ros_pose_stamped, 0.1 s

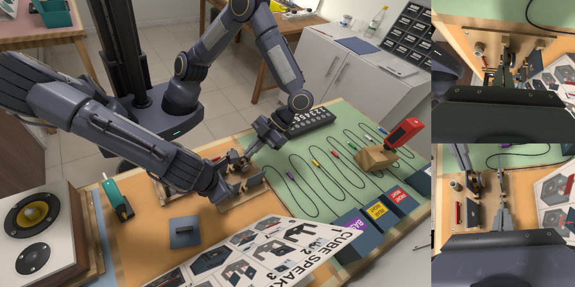R 548 44 82, 7 58 -81, 99 -11 1, 2. L 484 177 86, -7 -62 -78, 99 -11 0, 2. Base. Camera 750 -189 627, -50 41 -76, 56 82 8
right_pose: {position: {x: 0.5481, y: 0.0441, z: 0.0815}, orientation: {x: -0.708, y: -0.635, z: -0.232, w: 0.204}}
right_gripper: {position: 0.0019}
left_pose: {position: {x: 0.4835, y: 0.1765, z: 0.0858}, orientation: {x: 0.703, y: 0.631, z: -0.245, w: 0.218}}
left_gripper: {position: 0.0020}
base: {forward: 0.0000, left: 0.0000, turn_left: 0.000}

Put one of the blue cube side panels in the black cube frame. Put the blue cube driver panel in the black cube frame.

right_pose: {position: {x: 0.5479, y: 0.0448, z: 0.0891}, orientation: {x: -0.708, y: -0.635, z: -0.231, w: 0.206}}
right_gripper: {position: 0.0004}
left_pose: {position: {x: 0.4837, y: 0.1764, z: 0.0930}, orientation: {x: 0.703, y: 0.631, z: -0.245, w: 0.218}}
left_gripper: {position: 0.0000}
base: {forward: 0.0002, left: 0.0000, turn_left: 0.000}
